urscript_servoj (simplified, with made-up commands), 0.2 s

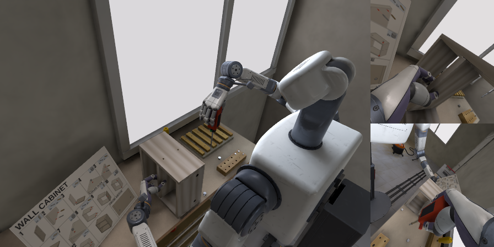R joints 60 48 -46 113 106 -85 -39, 431 -131 363, -2 7 -100, -15 99 7, 36, tips 15 17 124, 21 67 126, 4 69 126, -12 61 121, -27 86 110. L joints 0 32 -21 89 124 -36 -17, 484 118 128, -2 -98 -18, -100 3 -3, 11, tips 16 -34 124, 25 -59 126, 7 -59 125, -10 -43 56, -22 -42 51. Torso joints 920. Base. Camera -71 545 1031, 54 -55 -64, -69 -73 4
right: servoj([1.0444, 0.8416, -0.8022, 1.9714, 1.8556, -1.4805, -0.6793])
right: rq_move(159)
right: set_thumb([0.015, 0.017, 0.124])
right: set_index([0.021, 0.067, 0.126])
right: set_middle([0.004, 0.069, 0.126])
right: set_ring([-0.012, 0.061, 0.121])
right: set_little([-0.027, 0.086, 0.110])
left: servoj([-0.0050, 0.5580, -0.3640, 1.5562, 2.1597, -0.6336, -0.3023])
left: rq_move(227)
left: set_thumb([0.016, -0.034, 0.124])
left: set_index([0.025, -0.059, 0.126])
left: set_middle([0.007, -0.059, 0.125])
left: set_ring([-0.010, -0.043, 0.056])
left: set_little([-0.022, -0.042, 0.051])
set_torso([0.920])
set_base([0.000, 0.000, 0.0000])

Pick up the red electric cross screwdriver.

right: servoj([1.1567, 0.7027, -0.8374, 1.9211, 1.8047, -1.4885, -0.5277])
right: rq_move(199)
right: set_thumb([0.017, 0.051, 0.114])
right: set_index([0.021, 0.044, 0.117])
right: set_middle([0.004, 0.053, 0.119])
right: set_ring([-0.012, 0.060, 0.120])
left: servoj([-0.0037, 0.5544, -0.3657, 1.5428, 2.1566, -0.6368, -0.3097])
left: rq_move(255)
left: set_thumb([0.011, -0.053, 0.117])
left: set_index([0.022, -0.047, 0.121])
left: set_middle([0.006, -0.051, 0.121])
set_base([0.000, 0.000, 0.0002])
